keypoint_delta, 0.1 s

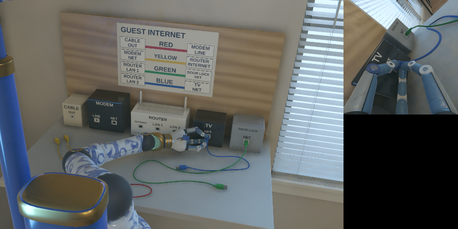R 171 800 1298, 95 9 29, -5 99 -17, 6, tips 0 -14 147, 6 6 144, -4 8 143. Base. Camera 848, 2 47 88, 100 -4 0

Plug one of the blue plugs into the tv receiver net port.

R499501507499484507497517502t500528482i474482477m522481479 B500500500
